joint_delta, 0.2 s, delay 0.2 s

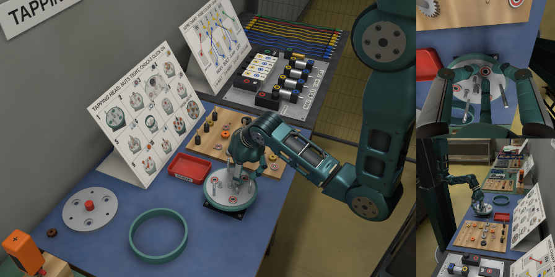R joints 1 -17 121 -13 -66 -160, 339 -26 58, 0 0 -100, -94 33 0, 30, tips 0 -24 152, 20 11 152, -20 11 152. Torso joints 827. Base. Camera -31 573 846, 47 -56 -68, -77 -64 -1

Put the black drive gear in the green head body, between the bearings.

R497502511493484510504t500499500i502501500m498501500 B500500500
